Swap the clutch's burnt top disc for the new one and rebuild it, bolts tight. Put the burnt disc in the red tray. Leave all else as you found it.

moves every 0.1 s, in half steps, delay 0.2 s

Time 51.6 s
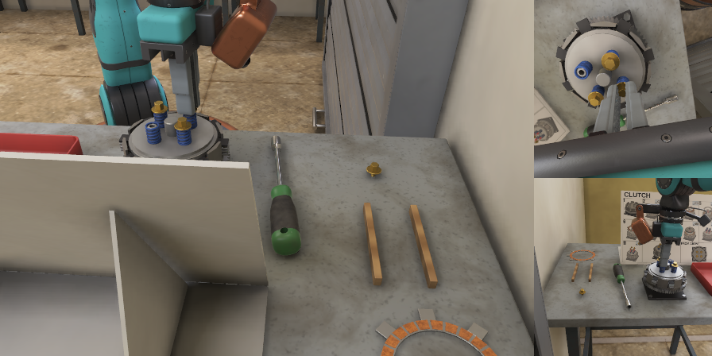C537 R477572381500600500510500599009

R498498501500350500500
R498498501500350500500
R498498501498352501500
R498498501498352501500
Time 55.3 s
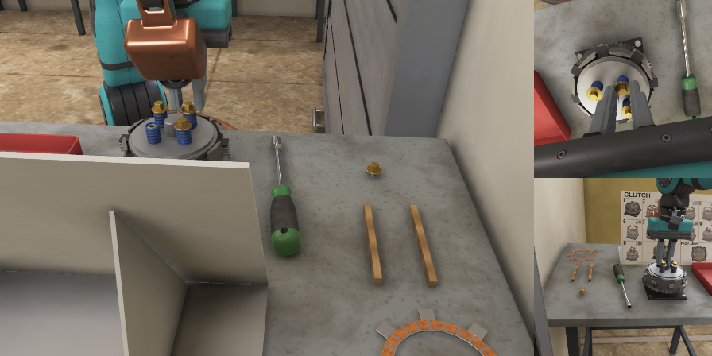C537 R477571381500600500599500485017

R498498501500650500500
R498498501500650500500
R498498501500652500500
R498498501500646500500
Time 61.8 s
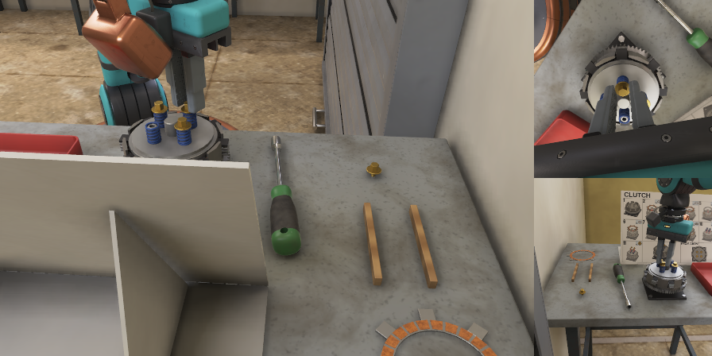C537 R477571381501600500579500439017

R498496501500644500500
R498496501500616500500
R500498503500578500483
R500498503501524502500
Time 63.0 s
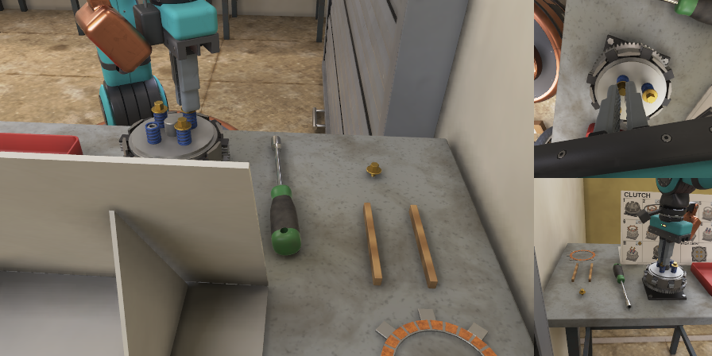C537 R477571381500600500557500418009

R500498503500350500500
R500498503500350500500
R498498501500350500500
R498498501500350500500
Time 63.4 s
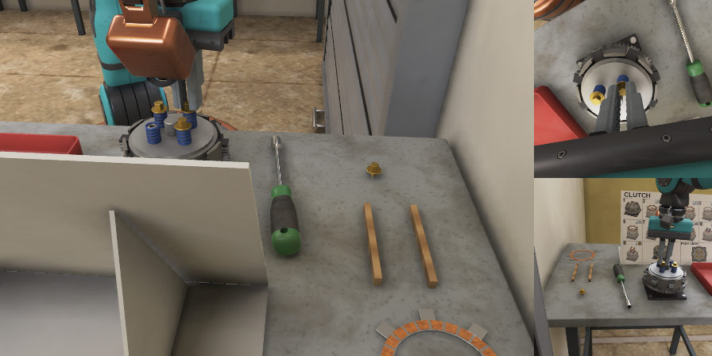C537 R477571381500600500599500485009

R498498501500350500500
R498498501500350500500
R498498501500350500500
R498498501500350500500
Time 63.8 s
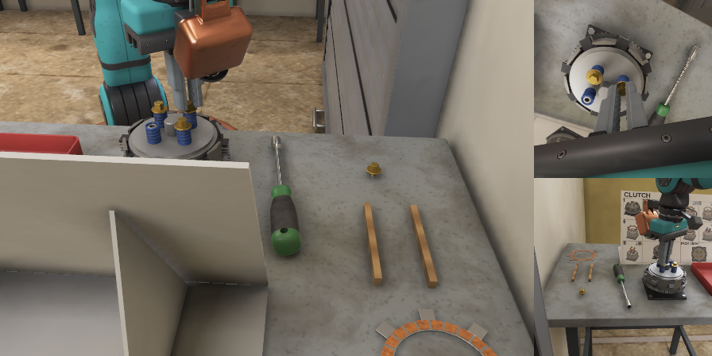C537 R477571381500600500579500562009

R498498501500350500500
R498498501500348500500
R498498501500348500500
R498498501500350500500
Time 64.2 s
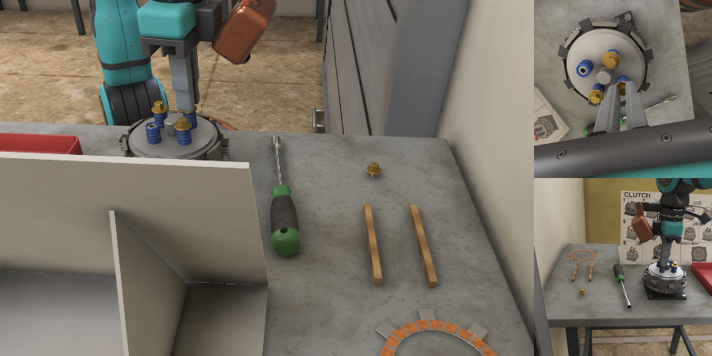C537 R477571381500600499509501600009

R498498501500350500500
R498498501500350500500
R498498501501350502500
R498498501500350500500
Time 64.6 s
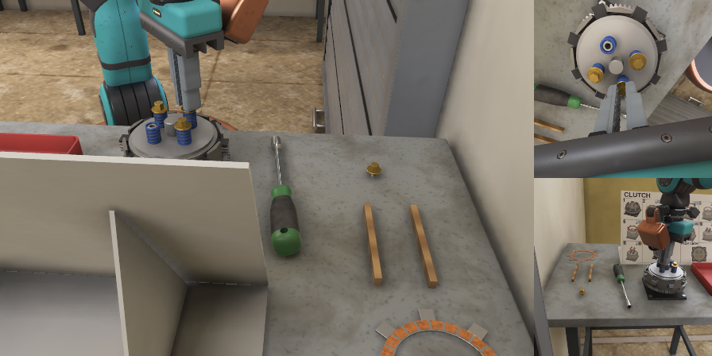C537 R477571381500600500441501581009

R498498501498354501500
R498498501498382501500
R498498501498418501500
R498498501498454501500
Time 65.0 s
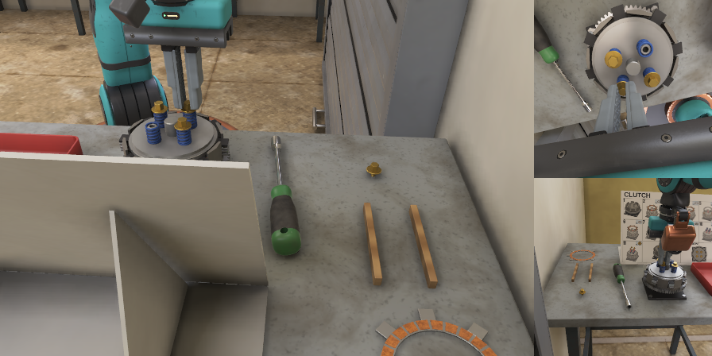C537 R477571381501600500401501512009

hold
hold
hold
hold
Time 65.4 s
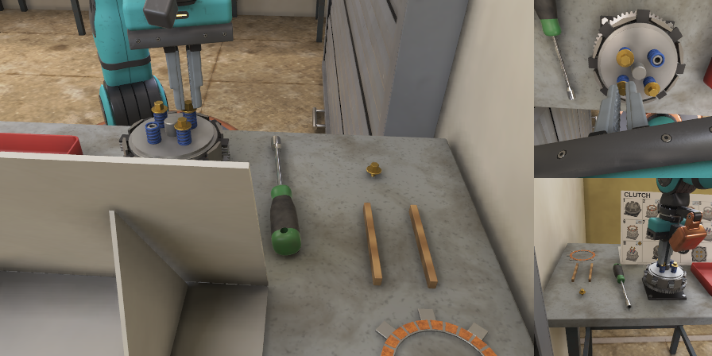C537 R477571381500600500403500476009

R498498501500500500500
R498498501500504500510
R498498501500524500508
R500498503500550500500
R500498503500586500500
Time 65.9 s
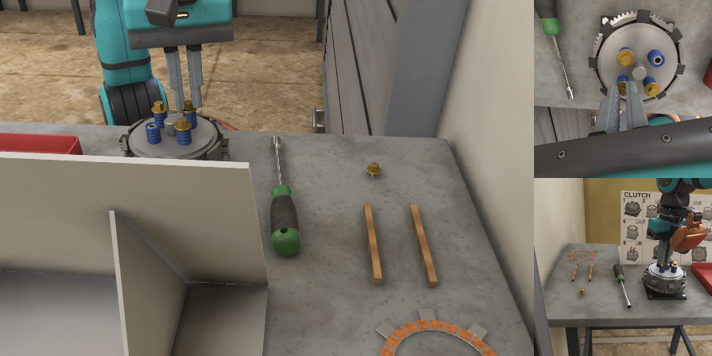C537 R477571381500600500403500476019

R500498503500616500500
R498498501500636500500
R498498501500644500500
R498498501500648500500
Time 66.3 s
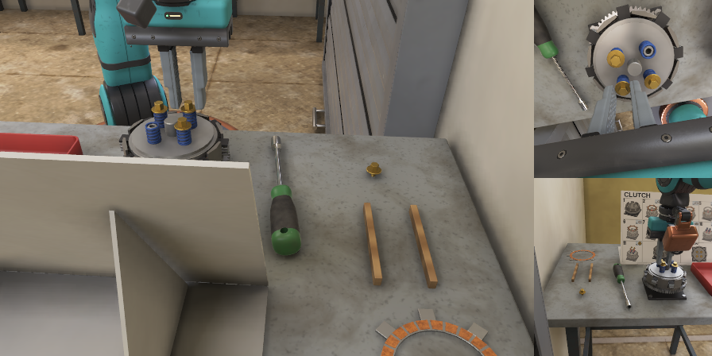C537 R477571381500600500401500514019

R498498501499650498500
R498496501499650498500
R498496501499650498500
R500496503500650500500
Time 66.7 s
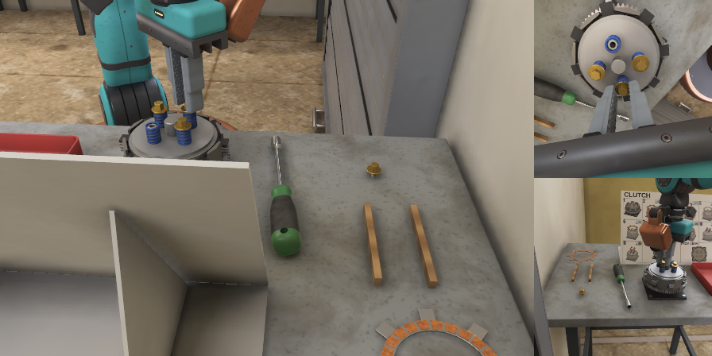C537 R477571381500600500441500580017

R500498503500650500500
R500498503500650500500
R498498501499650498500
R498498501499650498500
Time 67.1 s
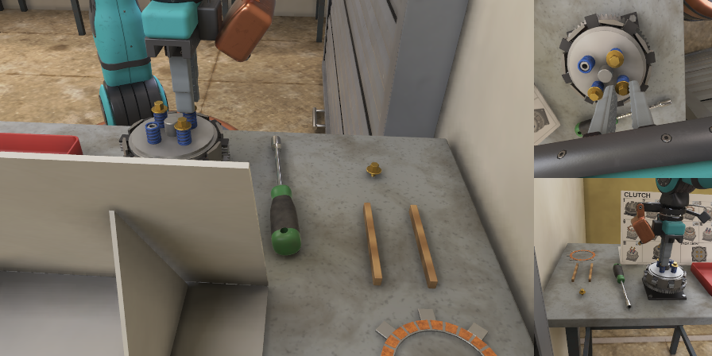C537 R477571381500600500518500598017

R498498501499650498500
R498498501500650500500
R498498501500650500500
R500498503500650500500
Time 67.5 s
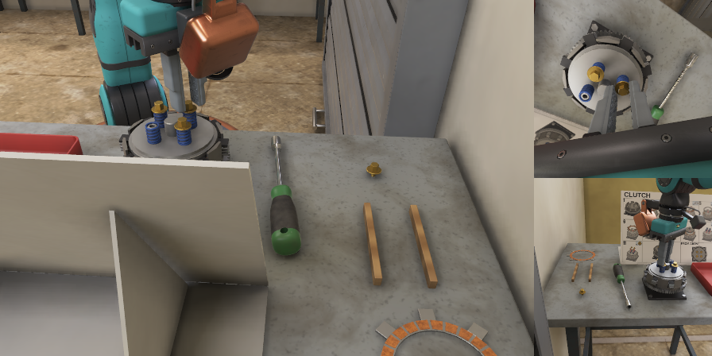C537 R477571381500600500584500554017

R500498503500652500500
R500498503500652500500
R498498501500650500500
R498498501500650500500
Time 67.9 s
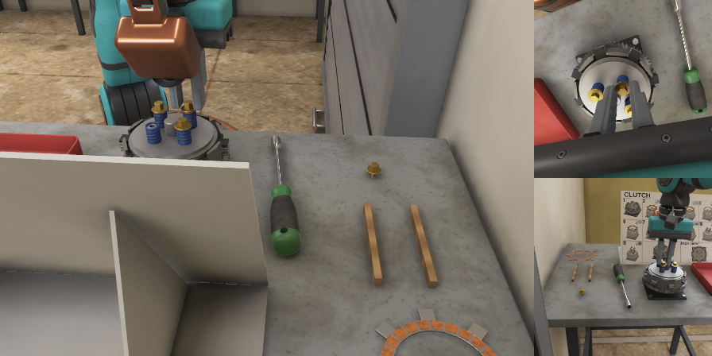C537 R477571381500600500597500475017

R498496501500650500500
R498496501500650500500
R498498501500644500500
R498498501500616500500
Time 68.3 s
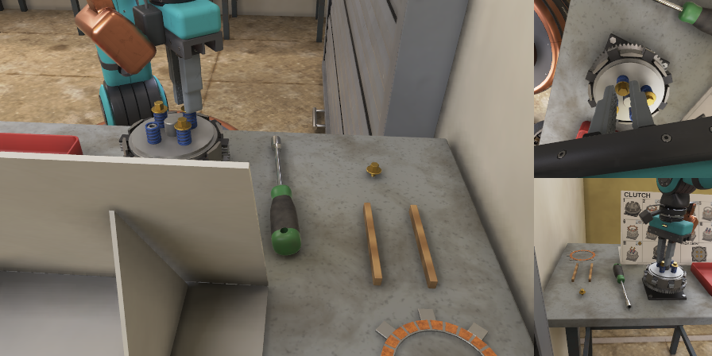C537 R477571381500600500548500412017

R500498503500578500483
R500498503500524500500
R500498503500474500500
R498498501500422500500
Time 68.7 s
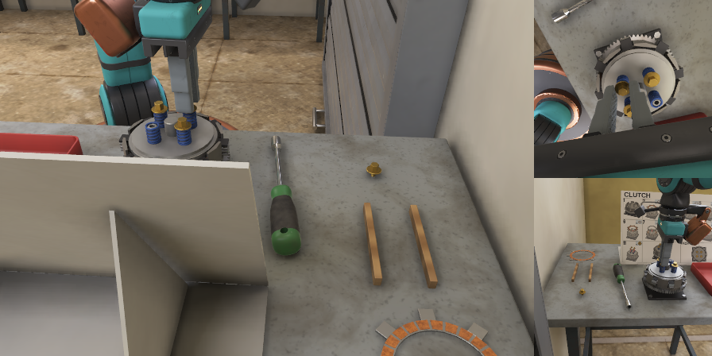C537 R477571381500600500483500402010

R498498501500386500500
R498498501501364502500
R498498501501354502500
R500498503500352500500
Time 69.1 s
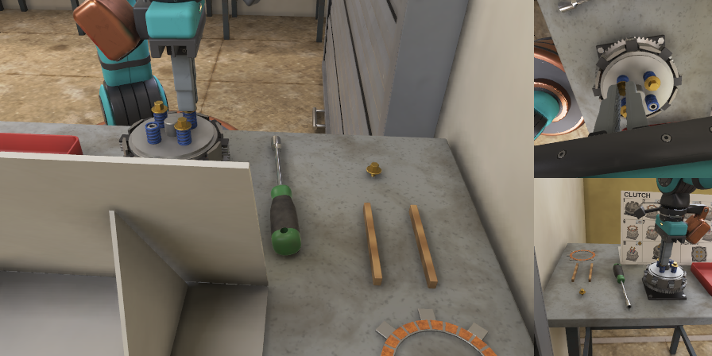C537 R477571381500600500511500401009

R500498503500350500500
R500498503499350498500
R500498503499350498500
R498498501500350500500
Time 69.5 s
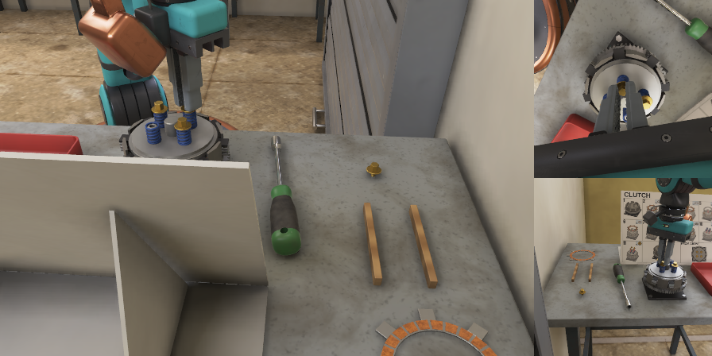C537 R477571381500600500579500438009

R498498501500350500500
R498498501500350500500
R498498501500350500500
R498498501500350500500
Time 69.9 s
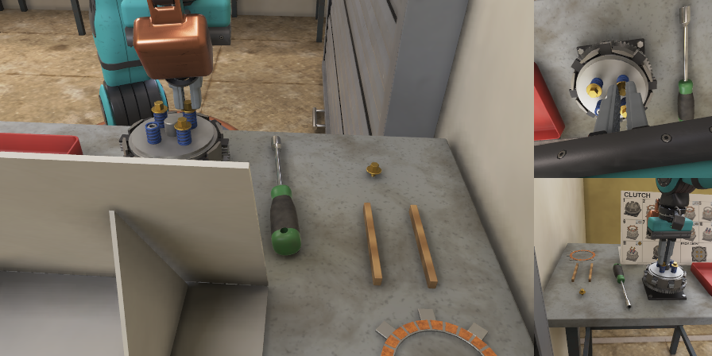C537 R477571381500600500599500515009

R498498501500350500500
R498498501500348500500
R498498501500348500500
R498498501500350500500
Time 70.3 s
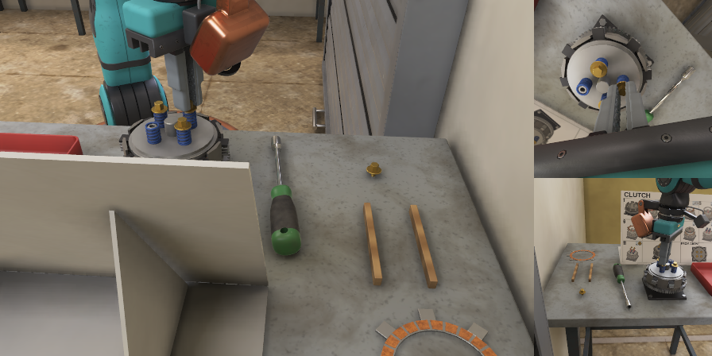C537 R477571381500600500557500582009

R498498501500350500500
R498498501500350500500
R498498501500350500500
R498498501500350500500
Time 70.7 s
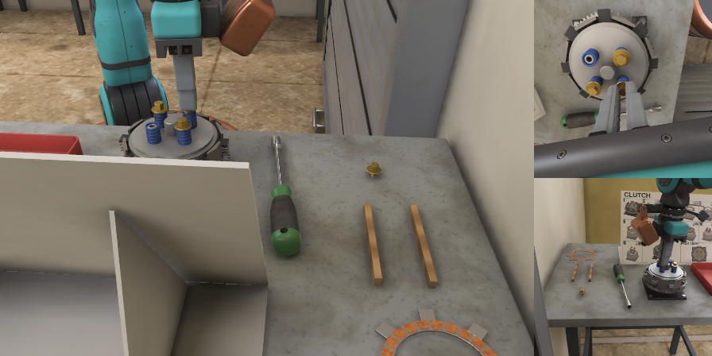C537 R477571381500600500478500598009

R498498501500350500500
R498498501500350500500
R498498501498354501500
R498498501498382501500
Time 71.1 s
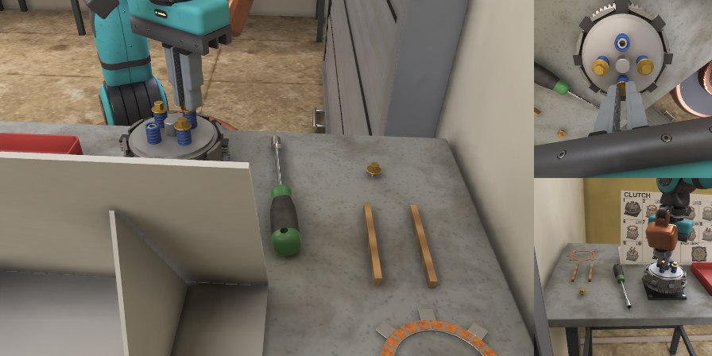C537 R477571381500600500414500551009

R498498501498418501500
R498498501500454500500
hold
hold
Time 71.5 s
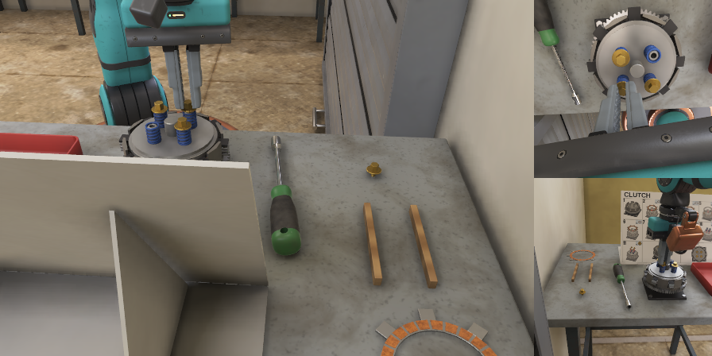C537 R477571381500600500401500485009

hold
hold
hold
R498498501500522500510
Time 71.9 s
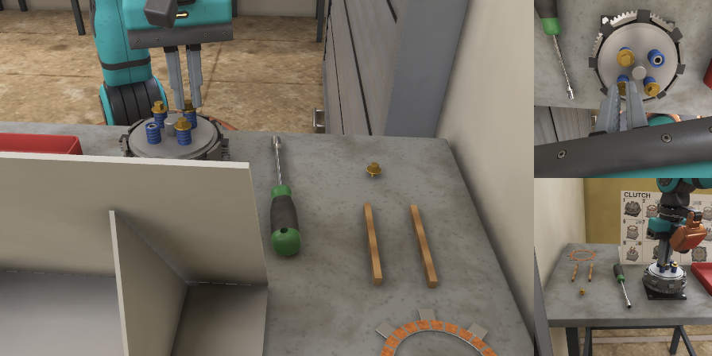C537 R477571381500600500403500476009

R498498501500550500508
R498498501500588500500
R500496503500616500500
R500496503500636500500
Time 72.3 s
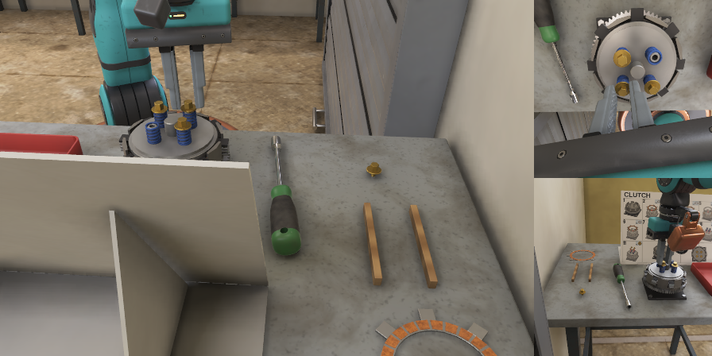C537 R477571381500600500401500485017

R500498503500644500500
R498498501500648500500
R498498501500650500500
R498498501500650500500
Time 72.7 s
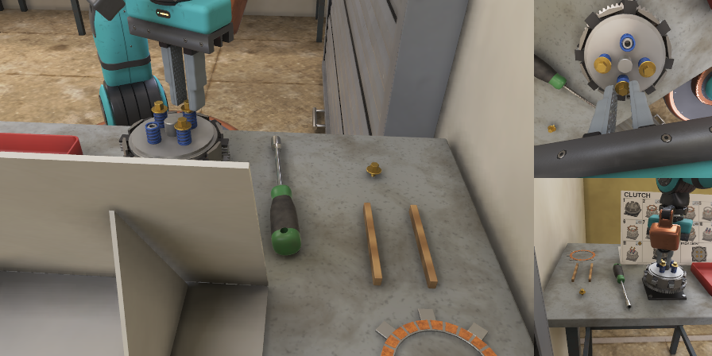C537 R477571381500600500419500558017

R498498501500652500500
R500498503499650498500
R500498503499650498500
R500498503499650498500
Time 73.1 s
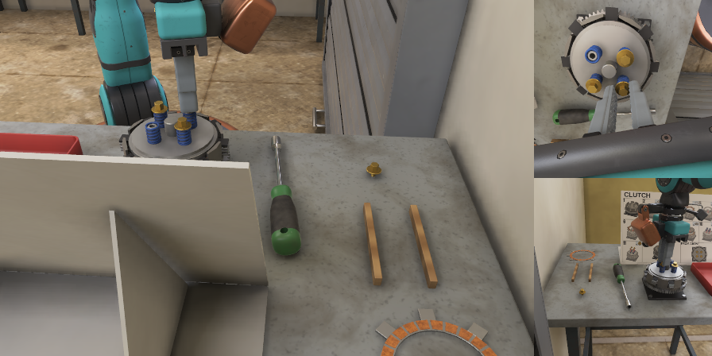C537 R477571381500600500488500599017

R498498501500650500500
R498496501500650500500
R498496501500650500500
R498496501500650500500
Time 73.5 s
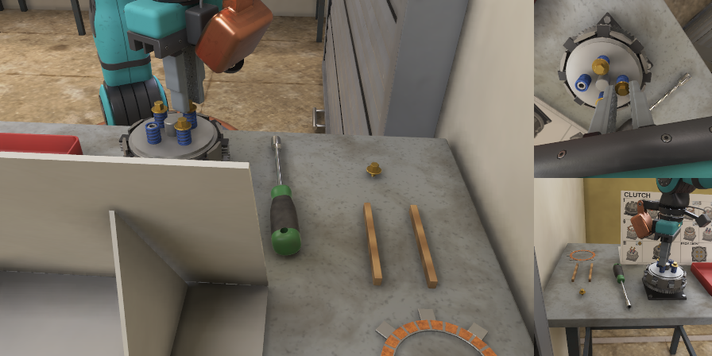C537 R477571381500600500564500577017

R498498501500652500500
R500498503500652500500
R500498503500650500500
R500498503500650500500
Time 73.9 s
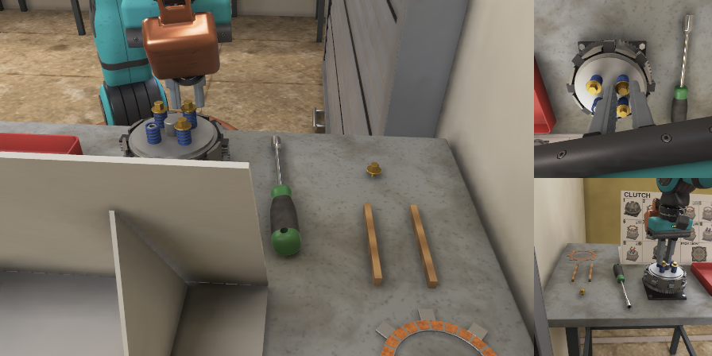C537 R477570381500600500600500506017

R498498501500650500500
R498498501500650500500
R498498501500650500500
R498498501500650500500
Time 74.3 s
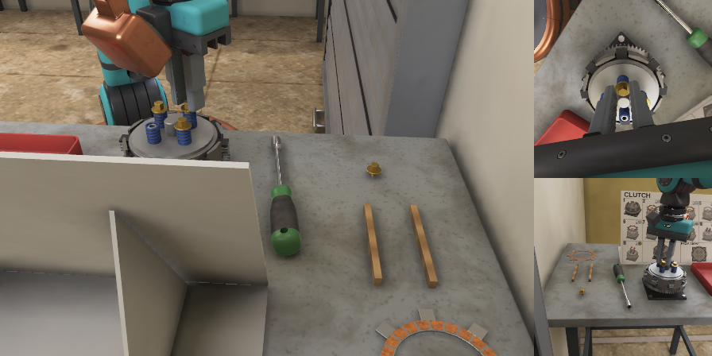C537 R477571381501600500572500431017

R498498501500646500500
R498498501500616500500
R500498503500578500483
R500498503500522500500
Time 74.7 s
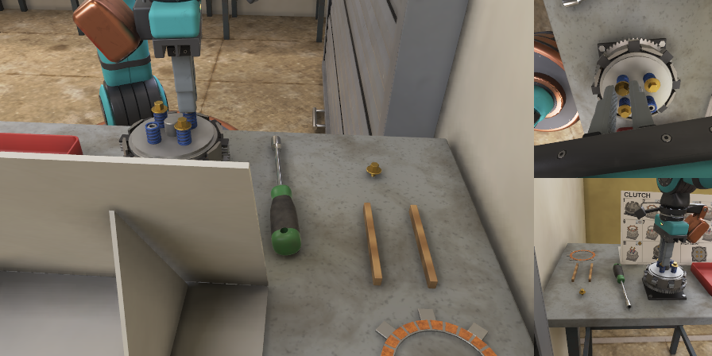C537 R477571381500600500500500400017

R500498503500472500500
R498498501501422502500
R498496501501386502500
R498496501500364500500
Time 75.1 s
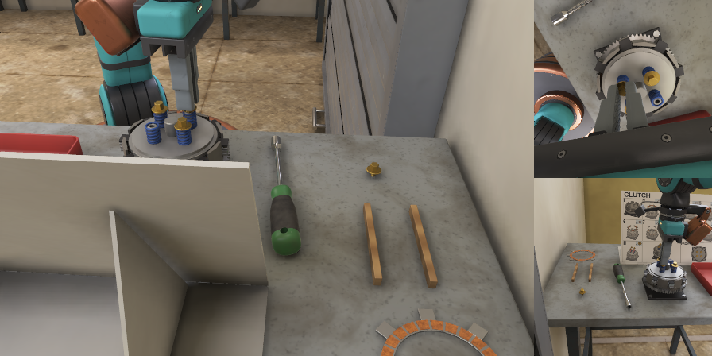C537 R477571381500600499488500401009

R498496501500356500500
R500496503500352500500
R500496503500350500500
R500496503499350498500
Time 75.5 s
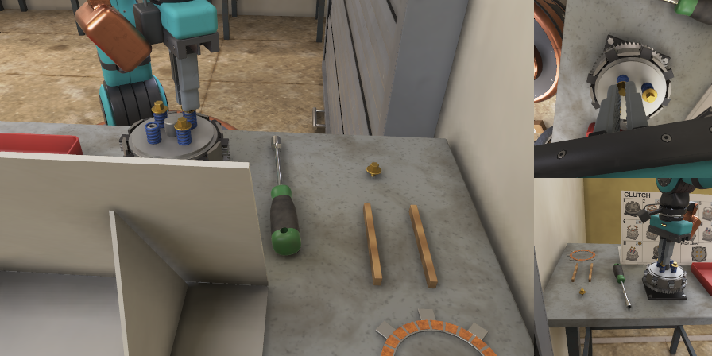C537 R477571381500600500556500417009

R500496503499350498500
R498496501500350500500
R498496501500350500500
R498496501500350500500
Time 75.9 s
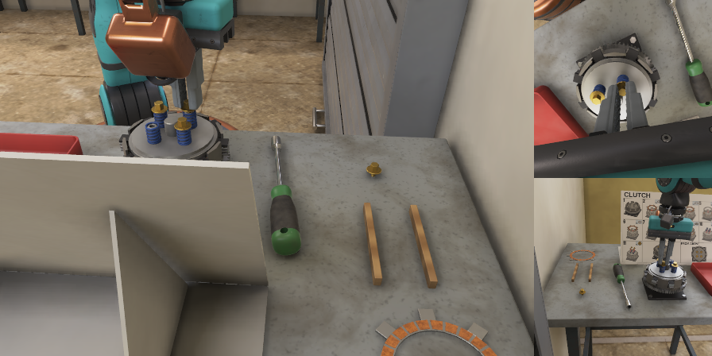C537 R477571381500600500599500485009

R498496501500350500500
R498496501500350500500
R500496503500350500500
R498496501500350500500
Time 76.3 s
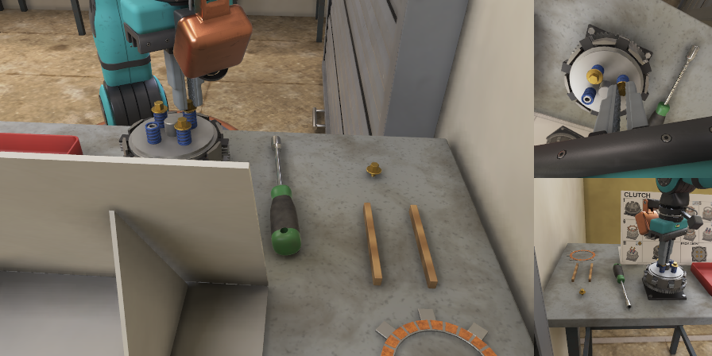C537 R477571381500600500585500553009

R498496501500350500500
R498496501500350500500
R498496501500348500500
R498496501500348500500
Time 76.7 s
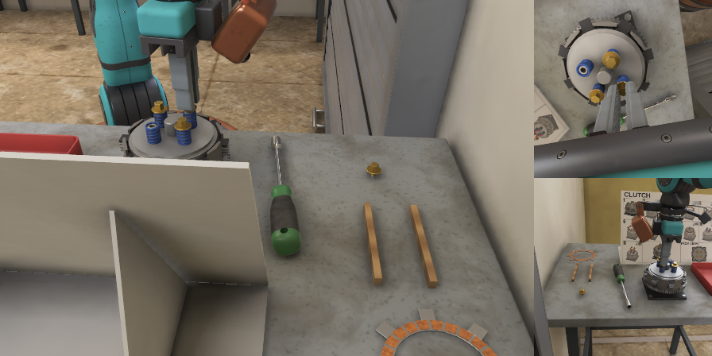C537 R477570381500600500509500600009

R498496501500350500500
R498496501500350500500
R498496501500350500500
R498496501498350501500
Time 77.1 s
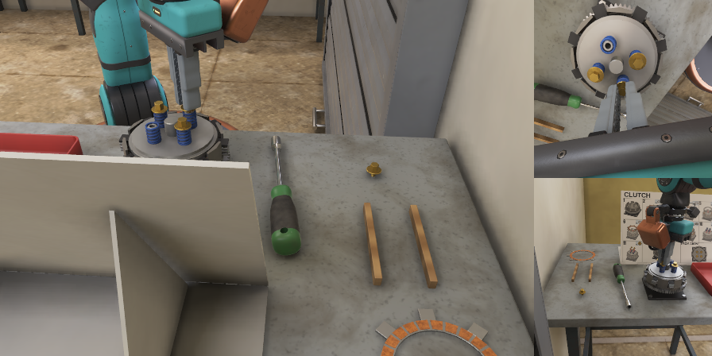C537 R477570381500600500441500581009

R498496501498354501500
R498498501498384501500
R498498501500418500500
R498498501500454500500
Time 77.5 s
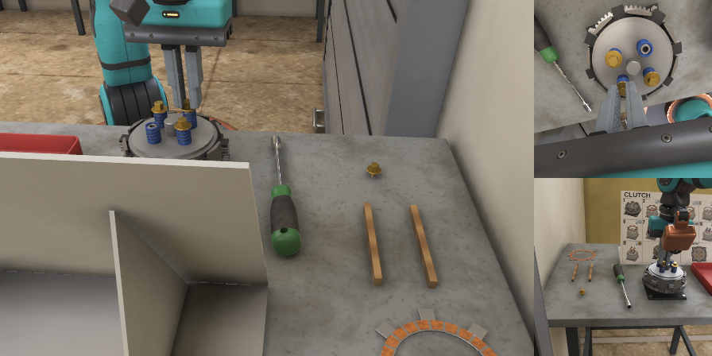C537 R477570381501600500400501503009

hold
hold
hold
hold
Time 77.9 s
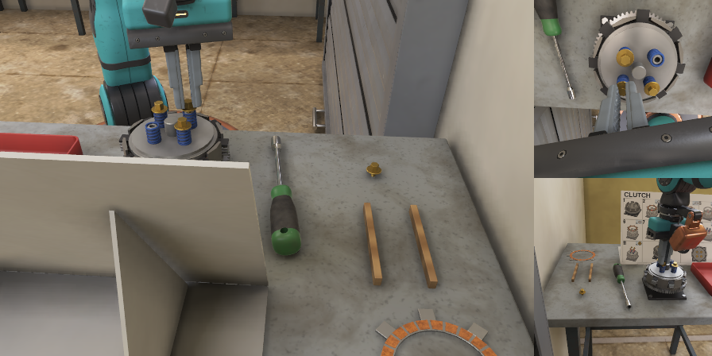C537 R477570381501600500403501477009

hold
R498498501498522501510
R498498501500550500508
R500498503500588500500
R500496503500616500500
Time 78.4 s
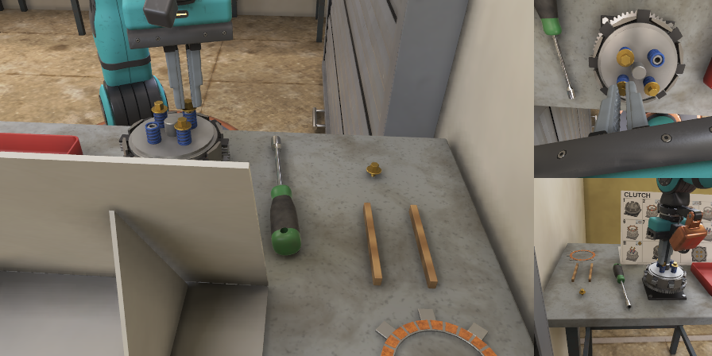C537 R477570381500600500402500478015

R500496503500636500500
R498496501500644500500
R498498501500648500500
R498498501500650500500
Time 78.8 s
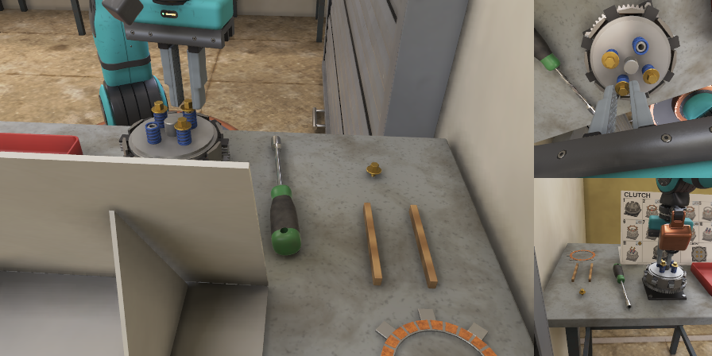C537 R477570381500600500405500532017

R498498501499650498500
R498498501499650498500
R500498503499650498500
R500498503500652500500
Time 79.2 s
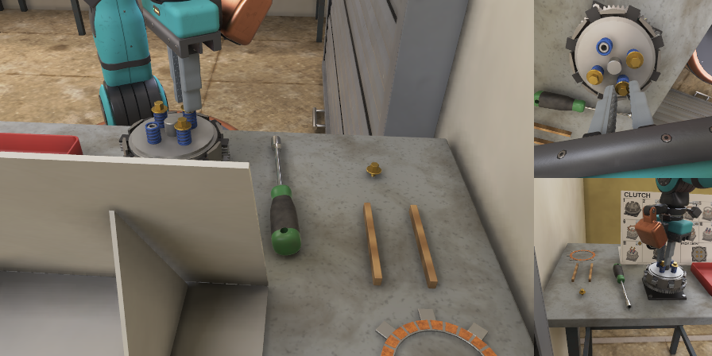C537 R477570381500600500449500586017

R500498503500652500500
R498498501500650500500
R498498501500650500500
R498498501499650498500
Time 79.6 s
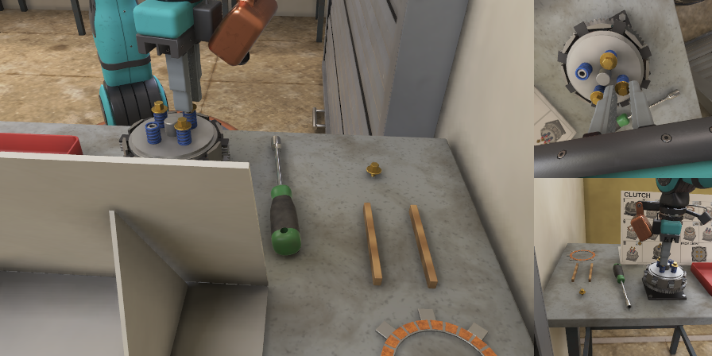C537 R477570381500600500538500593017

R498498501500650500500
R498496501500650500500
R500496503500650500500
R500498503500650500500
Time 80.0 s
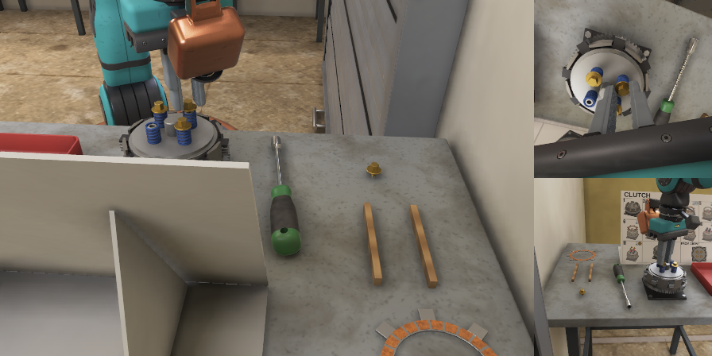C537 R477570381500600500593500536017

R500498503500650500500
R498498501500650500500
R498498501500650500500
R498498501500650500500
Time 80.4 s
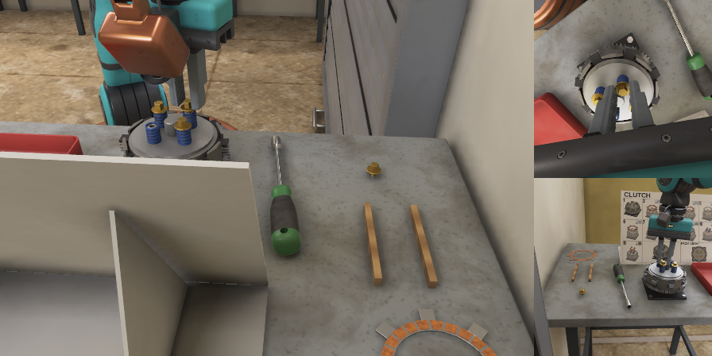C537 R477570381501600500590500456017

R498498501500652500500
R498498501500646500500
R498498501501618502500
R500498503501578502483
